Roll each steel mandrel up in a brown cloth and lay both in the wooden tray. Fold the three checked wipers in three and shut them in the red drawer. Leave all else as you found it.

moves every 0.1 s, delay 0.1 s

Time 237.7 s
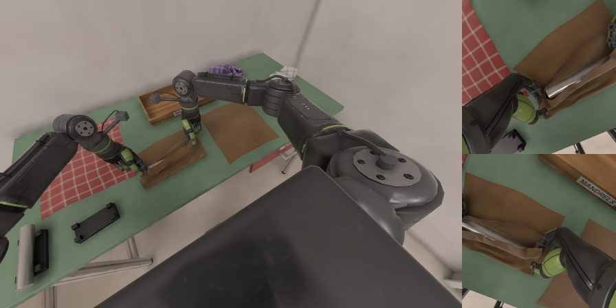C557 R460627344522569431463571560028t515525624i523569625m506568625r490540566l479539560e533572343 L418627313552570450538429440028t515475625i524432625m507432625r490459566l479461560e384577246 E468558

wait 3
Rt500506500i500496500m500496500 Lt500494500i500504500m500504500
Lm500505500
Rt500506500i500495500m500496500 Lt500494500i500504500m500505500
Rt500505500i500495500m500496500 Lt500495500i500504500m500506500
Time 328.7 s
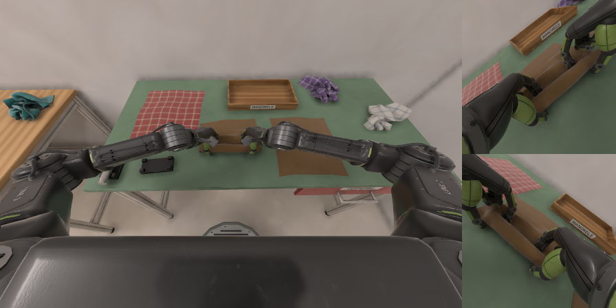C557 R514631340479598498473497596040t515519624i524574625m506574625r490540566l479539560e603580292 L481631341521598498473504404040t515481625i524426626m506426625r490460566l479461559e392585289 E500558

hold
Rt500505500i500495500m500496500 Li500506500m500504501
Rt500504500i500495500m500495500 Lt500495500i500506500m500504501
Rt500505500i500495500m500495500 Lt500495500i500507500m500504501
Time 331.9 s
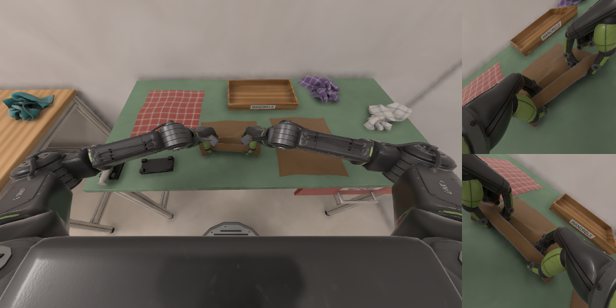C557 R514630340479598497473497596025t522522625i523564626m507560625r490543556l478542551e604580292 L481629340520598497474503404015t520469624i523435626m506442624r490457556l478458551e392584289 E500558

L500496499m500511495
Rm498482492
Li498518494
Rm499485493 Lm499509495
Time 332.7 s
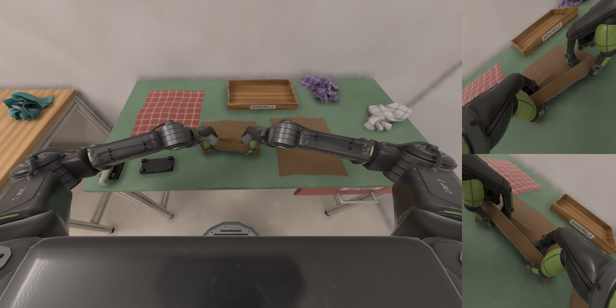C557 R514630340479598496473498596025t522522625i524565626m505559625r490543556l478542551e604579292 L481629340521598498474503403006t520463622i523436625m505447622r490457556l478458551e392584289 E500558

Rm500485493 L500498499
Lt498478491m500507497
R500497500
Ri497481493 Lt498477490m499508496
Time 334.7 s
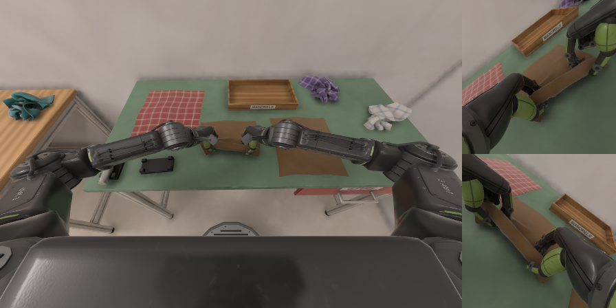C557 R514629340479598497473497596024t523522626i524564626m506558626r490543556l478542551e604579292 L481629341521598498474503403002t521462622i524437626m506452621r490457556l478458551e392584289 E500558

hold
hold
hold
hold
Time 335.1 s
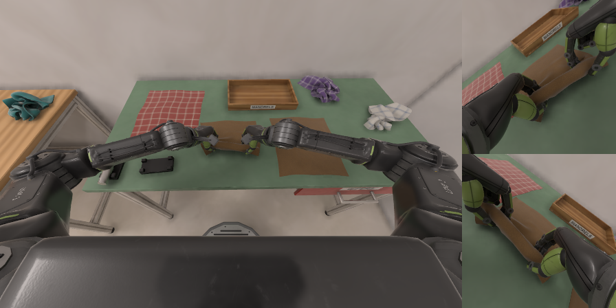C557 R514629340479598497473497596024t523522626i524564626m505558626r490543556l478542551e604579292 L481629340521598498474503403001t521461622i525437626m506452620r490457556l478458551e392584289 E500558

hold
hold
hold
hold
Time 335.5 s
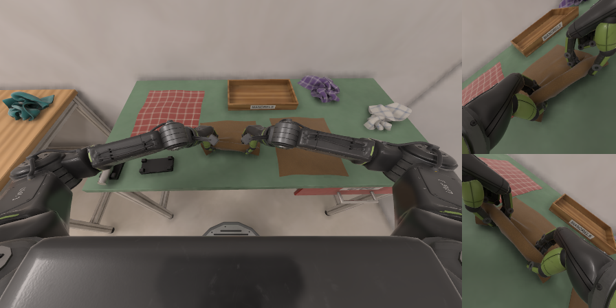C557 R514629340479598497473497596024t523522626i524564626m505558626r490543556l478542551e604579292 L481629340521598498474503403001t521461622i525437626m506452620r490457556l478458551e392584289 E500558

hold
hold
hold
hold
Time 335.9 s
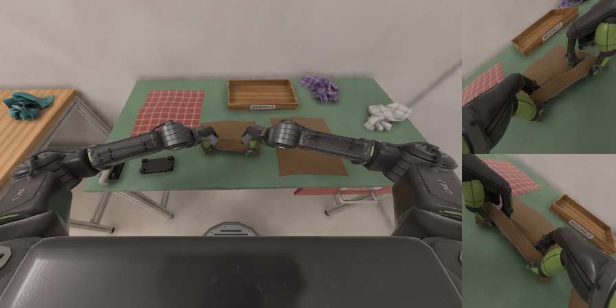C557 R514629340479598497473497596024t523522626i524564626m505558626r490543556l478542551e604579292 L481629341521598498474503403001t521461622i525437626m506452620r490457556l478458551e392584289 E500558

hold
hold
hold
hold
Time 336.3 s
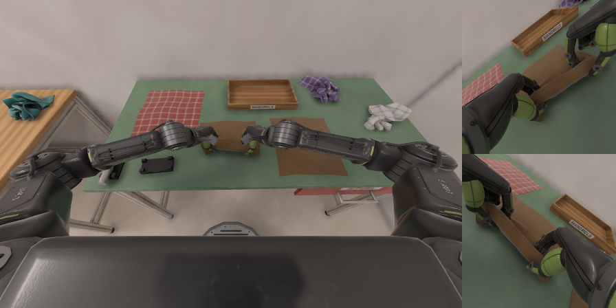C557 R514629340479598497473497596024t523521626i524563626m505557625r490543556l478542551e604579292 L481629341521598498474503403001t520461622i525437626m506453620r490457556l478458551e392584289 E500558

hold
hold
hold
hold
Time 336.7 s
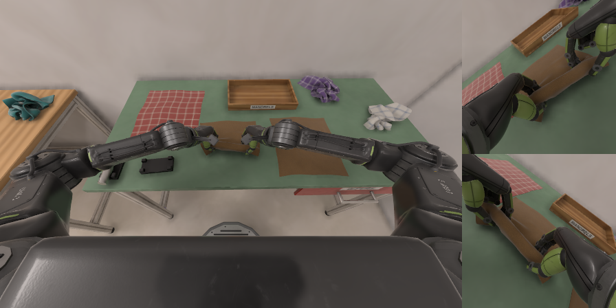C557 R514629340479598497473497596024t523521626i524563626m505557625r490543556l478542551e604579292 L481629341521598498474503403001t520461622i525437626m506453620r490457556l478458551e392584289 E500558

hold
hold
Lm499504499
L500497499
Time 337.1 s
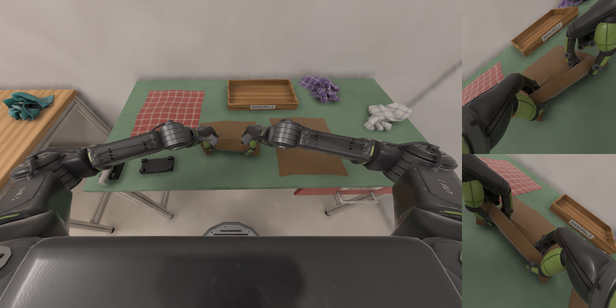C557 R514629340479598497473497596024t523521626i524563626m505557625r490543556l478542551e604579292 L481629340521598498474503403000t519460622i525438625m506453620r490457556l478458551e392584289 E500558

R500500500 L500496499
R500502500 L500496499i496519494
R500503500 L500495499
R500505499 L500495499
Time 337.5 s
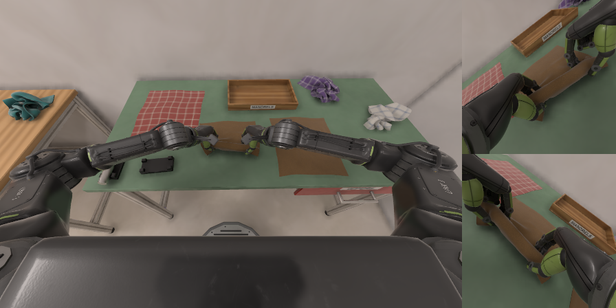C557 R514629340479598497473497596024t523521626i524563626m505557625r490543556l478542551e604579292 L481628341521598498474503404000t519461622i524437626m505455620r490457556l478458551e392584289 E500558

R501506499 L500495500t500478490
R501505499
R501502499 L499497499
hold
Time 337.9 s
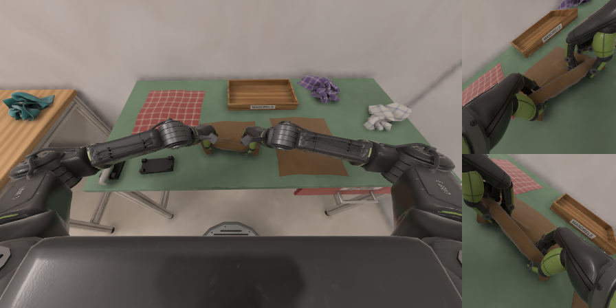C557 R513631340479598497473497596020t523524625i524562626m505556625r490543556l478542551e603580292 L481627341521598498474503404000t519461622i523438626m505455620r490457556l478458551e392583290 E500558

hold
hold
hold
hold
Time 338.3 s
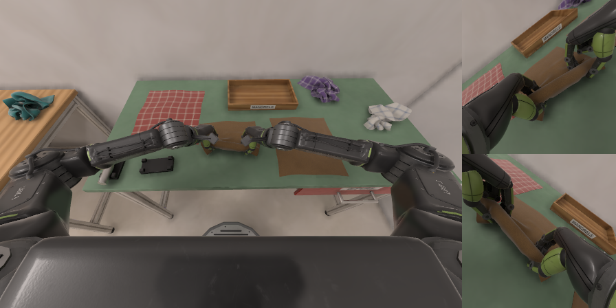C557 R513631340479598497473497596020t523524625i524562626m505557625r490543556l478542551e603580292 L481627341521598498474503404000t519460622i523438626m505455620r490457556l478458551e392583290 E500558

hold
hold
hold
hold
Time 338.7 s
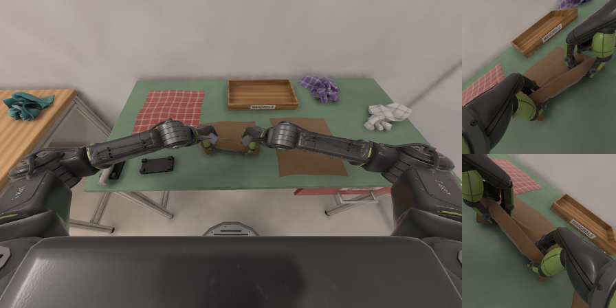C557 R513631340479598497473497596020t523524625i524562626m505557625r490543556l478542551e603580292 L481627341521598498474503404000t519460622i523437626m505455620r490457556l478458551e392583290 E500558

hold
hold
hold
hold
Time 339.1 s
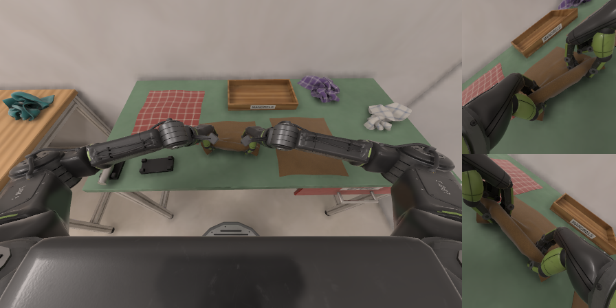C557 R513631340479598497473497596020t523525625i524562626m505557625r490543556l478542551e603580292 L481627341521598498474503404000t519460622i523437626m505455620r490457556l478458551e392583290 E500558

hold
hold
hold
hold
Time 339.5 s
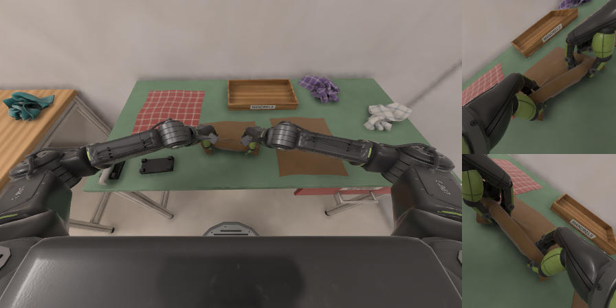C557 R513631340479598497473497596020t523525625i524562626m505557625r490543556l478542551e603580292 L481627341521598498474503404000t519460622i523438626m505455620r490457556l478458551e392583290 E500558

hold
Lm501503498
hold
hold
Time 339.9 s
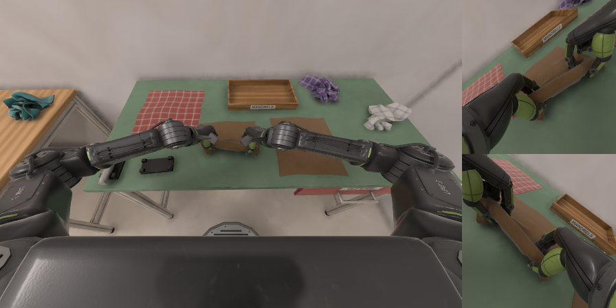C557 R513631340479598497473497596020t522525625i524562626m505557625r490543556l478542551e603580292 L481627340521598498474503404000t519460622i523438626m506455620r490457556l478458551e392583290 E500558

Lt499478490i498519493
hold
hold
hold
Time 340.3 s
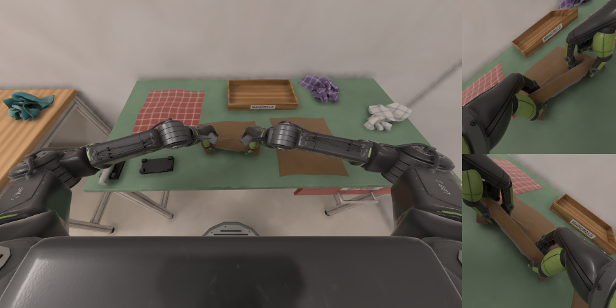C557 R513631340479598497473497596020t522525625i524562626m505557625r490543556l478542551e603580292 L481627341521598498474503404000t520460622i525439626m507454620r490457556l478458551e392583289 E500558

hold
hold
Li496518494m499503499
hold
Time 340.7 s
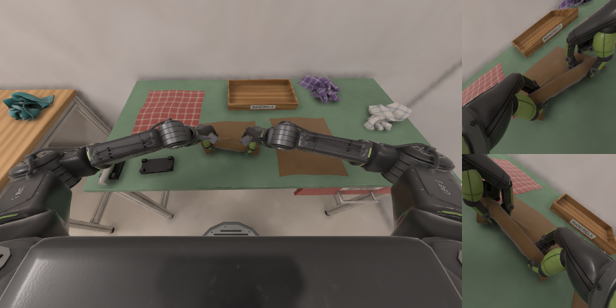C557 R513631340479598497473497596020t522525625i524562626m505557625r490543556l478542551e603580292 L481627341521598498474503403000t521460622i525439625m506455620r490457556l478458551e392583289 E500558

hold
hold
Li497519493
hold
hold
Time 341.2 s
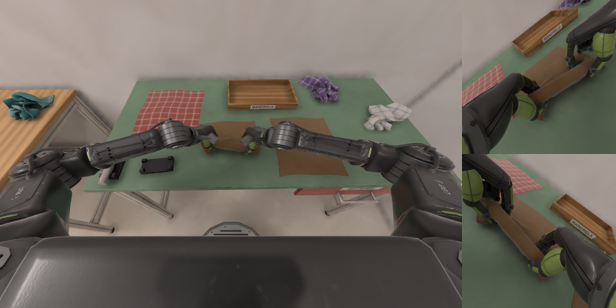C557 R514631340479598497473497596020t522525625i524562626m505557625r490543556l478542551e603580292 L481627341521598498474503404000t520460622i524439626m506455620r490457556l478458551e392583289 E500558

Li496519494
hold
Lt499477490
Lm499503498
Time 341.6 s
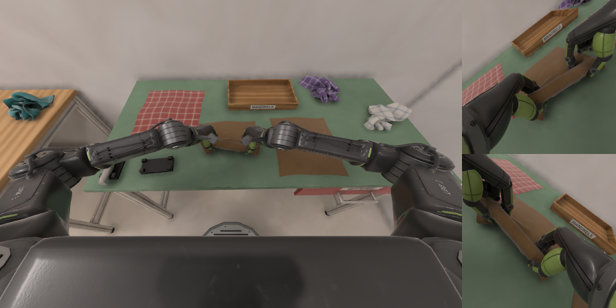C557 R514631340479598497473497596020t522525625i524562626m505557625r490543556l478542551e603580292 L481627340521598498474503404000t520460622i523439626m506456620r490457556l478458551e392583289 E500558

hold
hold
hold
hold
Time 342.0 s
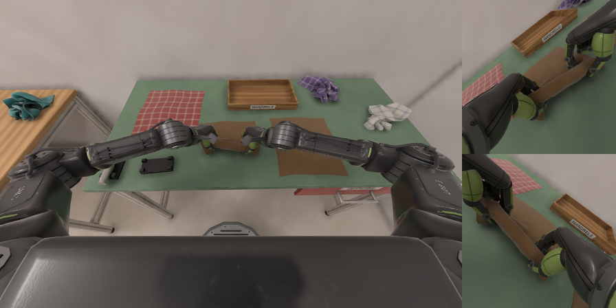C557 R514631340479598497473497596020t522525625i524562626m505557625r490543556l478542551e603580292 L481627340521598498474503404000t519460622i523438626m504457619r490457556l478458551e392583289 E500558

hold
hold
hold
hold
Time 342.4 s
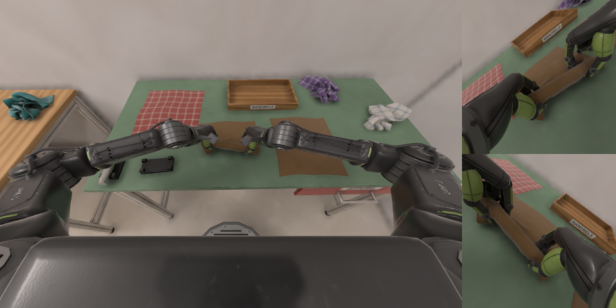C557 R514631340479598497473497596020t522525625i524562626m505557625r490543556l478542551e603580292 L481627340521598498474503404000t519460622i523438626m504457619r490457556l478458551e392583290 E500558

hold
hold
hold
hold
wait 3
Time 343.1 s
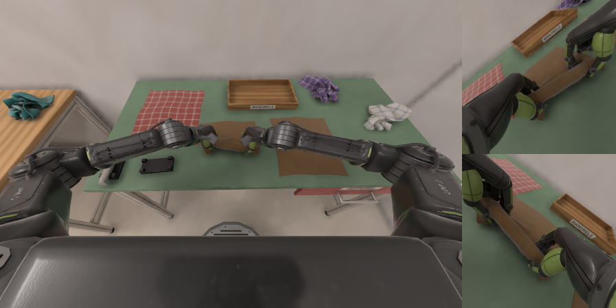C557 R513631340479598497473497596020t522525625i524562626m505557625r490543556l478542551e603580292 L481627341521598498474503404000t519460622i523438626m504457619r490457556l478458551e392583289 E500558

R501499498
R501498498
R501496498
R500494498
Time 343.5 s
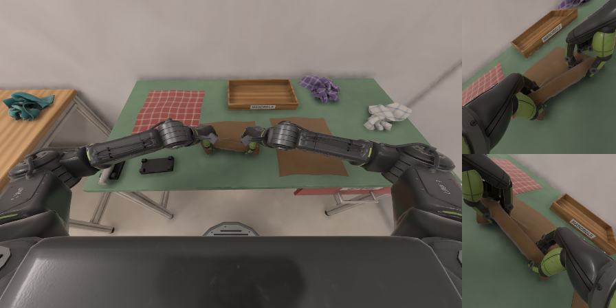C557 R514631340479598497473497596020t522525625i524562626m505557625r490543556l478542551e603580292 L481627340521598498474503404000t519460622i523438626m504457619r490457556l478458551e392583289 E500558

R500492499
R500491499
R500491499
R500491499 Li498520493
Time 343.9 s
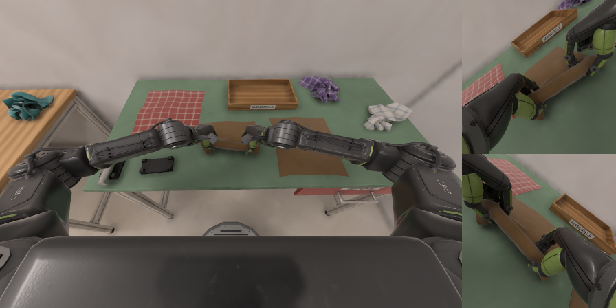C557 R514630340479598497473497596020t522525625i524563626m505558625r490543556l478542551e603580292 L481627340521598498474503404000t519460622i523439626m504457619r490457556l478458551e391583289 E500558

R500491499e501493503
R499492499 Li497519493
hold
R499495499
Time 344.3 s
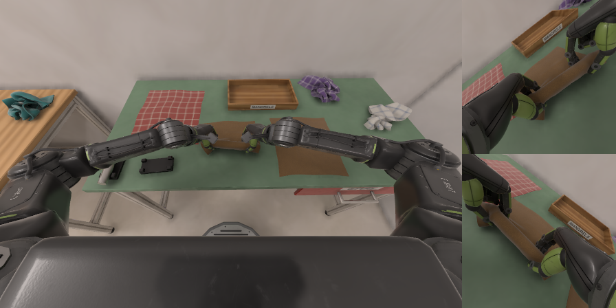C557 R514627340480598497473497596020t522525625i524563626m505558625r490543556l478542551e604578292 L480627340521598498474503404000t520460622i525440626m505457619r490457556l478458551e391583289 E500558

hold
hold
hold
R500497498498500500500 L501498499498501500500
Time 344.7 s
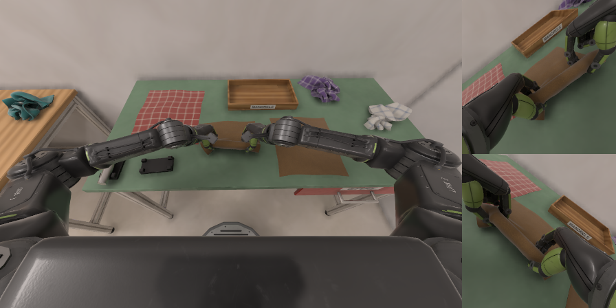C557 R514627340479598497473497596020t521525625i524563626m505558625r490543556l478542551e604577293 L480627340521598498474503404000t519460622i525441626m505457619r490457556l478458551e391583289 E500558

R500497499495500500500 L501498499495501500500
R499497500493500501500 L500499500493500500500
R499497500492499501500 L500499499492500500500
R500497499491499500500 L501498499491500500500
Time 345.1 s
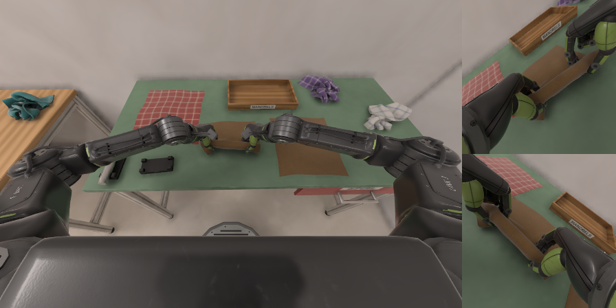C557 R514627340479597491474504596020t522525625i524563626m505558625r490543556l478542551e603576294 L480627340521597491474497404000t519460622i524441626m505457619r490457556l478458551e392582290 E500558

R500497499490500500500 L501498499491501500500
R499497499490500501500 L501498499490501500500
R499497499490500501500 L500498499490500500500
R499497500490500501500 L501498499490500500500
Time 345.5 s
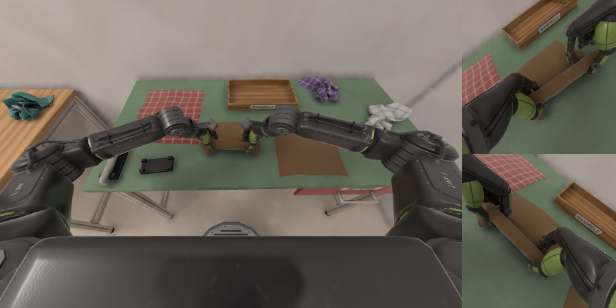C557 R514627339480596479473516595020t521525625i524563626m505558625r490543556l478542551e601575296 L480627340521596479473485405000t519460622i524441626m505457619r490457556l478458551e394580293 E500558

R500497500490499500500 L501499499490501500500
R500497499490499500500 L501499499490501500500e507494509
R499497499490500501500 L500499499491500500500
R499497499491500501500 L500498500492500500500
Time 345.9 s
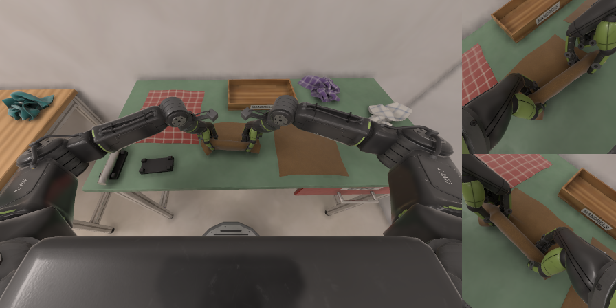C557 R514627339480591463473532591020t522525625i524563626m505558625r490543556l478542551e599573298 L481627339521590463473469409000t519460622i524441626m505457619r490457556l478458551e396579296 E500558

R500497500492500500500 L501498499492500500500
R500498500492500500500 L501498499493501500500
R499498499493500501500 L501499499494501500500
L501498499
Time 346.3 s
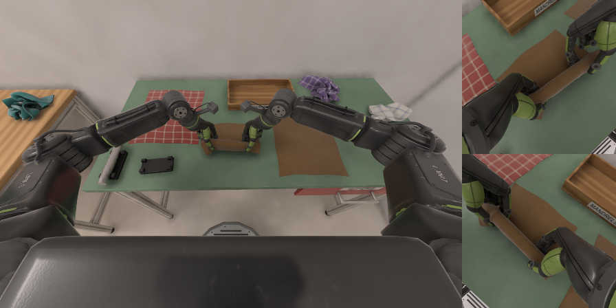C557 R514627339480585452474543586020t521525625i524563626m505558625r490543556l478542551e596573300 L480627339521585452473458413000t519460622i524441626m505457619r490457556l478458551e398578298 E500558

L501498499499500500500
hold
hold
hold
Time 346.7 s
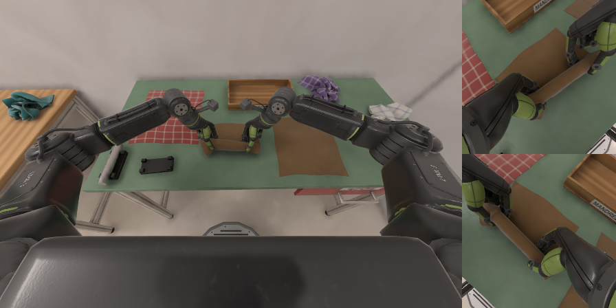C557 R514627338480583449474546585020t522525625i523563626m505558625r490543556l478542551e596573301 L480627339521583449473455415000t519460622i524441626m505457619r490457556l478458551e399578299 E500558

R499499499 L501500499
R499500499 L500502499
R500501499 L500504498
R500501499 L501504499
R500501499 L501503499
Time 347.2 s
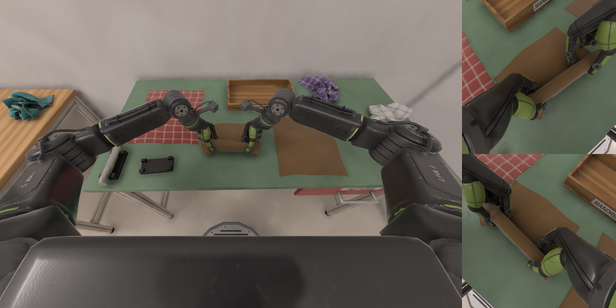C557 R514628338480583449473546585020t522526625i523563626m505558625r490543556l478542551e596574301 L480628339521583449473455415000t519460622i524441626m505457619r490457556l478458551e399579298 E500558

R499501499 L500502499
R499500499 L500501499
hold
hold
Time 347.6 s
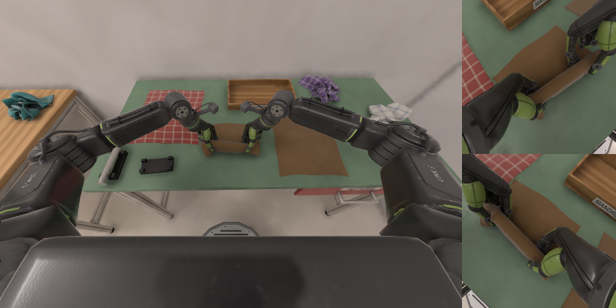C557 R514629339480583449474546585020t522526625i523563626m505558625r490543556l478542551e596574300 L480629339521583449473455415000t519460622i524441626m505457619r490457556l478458551e399579298 E500558

R500498499503500501500t499534488 L500499498504500501500t500478490i496516494
R500498498506500501500t497526491i499488495m500491495r500499502l500499501e504497498 L500498498507500501500t499487495i497510496m501495502r500501502l500500501
R500498498508500500500t495510497i500499498m501504499r500499504l501499503 L501498497508500500500t497504500i499498499m502482505r500501504l500501503
R500497498509499500500t494498499i500506499m501511500r500496507l501497506 L500498498509501500500t497516502i501490500m501475506r501503507l501503506
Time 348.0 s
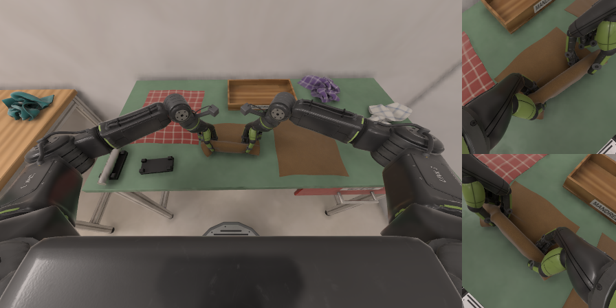C557 R514629338479585452473542587020t522526625i524564626m505558626r490543556l478542551e597574300 L480629339521586453474459413000t518460622i523441625m505456619r490457556l478458551e398579297 E500558

R500498498508499500500t494496499i500505499m501511499r500498507l501498507 L500498498509501500500t497518502i501488500m501481503r500502507l501502506
R500498498508500500500t496495500i500502499m500508499r500499505 L500497499508500500500t499515501i501490500m500488501r500501505
R502500498508500500500i500501500m500504500r500501503l500500502 L499498498508500500500t500506500i500496500m500493501
R501501499508500500500m500500501r500500502l500500501 L500499498508500500500t501500500i500500501m500497501r500500502l500500502
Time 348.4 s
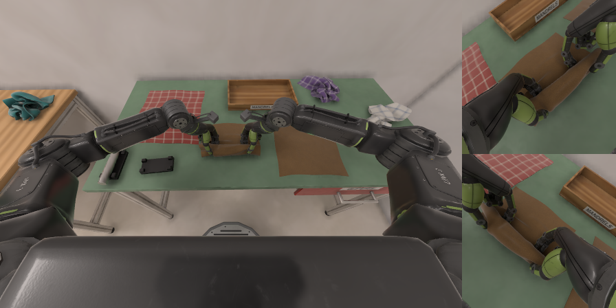C557 R514629339480591465473529592035t515521624i524571625m506572625r490540565l479539559e599574299 L481629339521592465473471408034t515479624i524428625m506431625r490460565l479461558e396580296 E500558

R501501498508500500500r500500501 L500499499508500500500t500498500i500502500
R501500498507500500500t499502500 L500499499507500500500t500498500
R500499499505500500500 L500498498505500500500
Rt500503500
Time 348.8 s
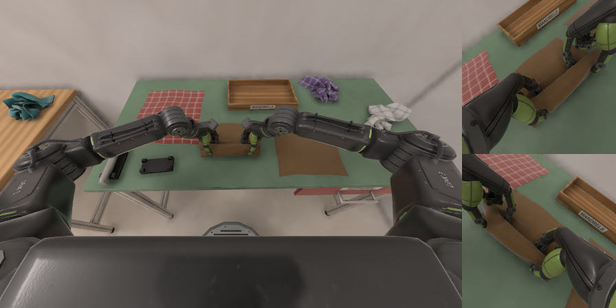C557 R514629339479595475473519594036t514520625i524571625m506571626r490540566l479539560e601575296 L481629340521595476473482405033t515477624i524429625m506429626r490460566l478461560e394581294 E500558

Rt500504499 L500499499
Rt500504499
Rt500504499
Rt500504500
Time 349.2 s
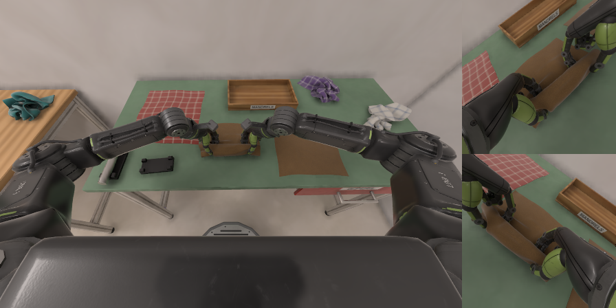C557 R514629339480595476473518595035t514522624i524571625m506571626r490540566l479539560e601575296 L481629339521595477473483405033t515477624i524430625m506429626r490460566l478461560e394581293 E500558

hold
Rt501503500
R500499499499500500500 L500499499499500500500
R499499500496500500500 L501498500496500500500
R498498501492500500500 L501497502492500500500
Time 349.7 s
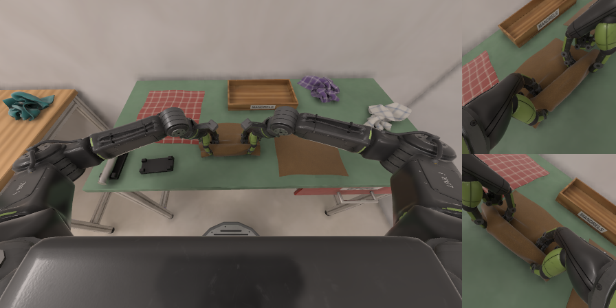C557 R514629339480595475473519594033t515523624i524571625m506571626r490540566l479539560e601575296 L481629339521595476473482405033t515477624i524430625m506429626r490460566l478461560e394581293 E500558

R498497502490500500500 L501497503490500500500
R499497502490500500500 L501497502490500500500
R499497502490500500500 L501496502490500500500
R499496503490500500500 L501496503491500500500
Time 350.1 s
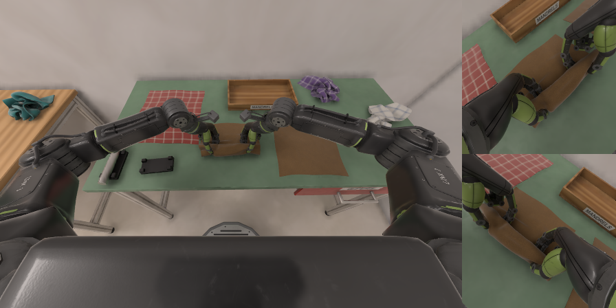C557 R513629339480591463473531591032t515524624i524571625m506571626r490540566l479539560e598574299 L481628340521591463473469409033t515477624i524429625m506429626r490460566l478461560e397580296 E500558

R499496504491500500500t500500499 L500497504491500500500
R499497505492500500500t500499500 L500498504491500500500
R500499505495500500500t500498500 L500499506
R500501505 L500501506
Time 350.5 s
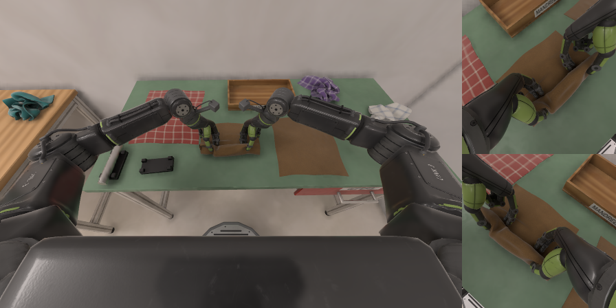C557 R513627341480584450473544586032t515524624i524571625m506571626r490540566l479539560e594573302 L481627341521585451473457414033t515477624i524429625m506429626r490460566l478461560e400579300 E500558

hold
R500500500
L500499499
hold
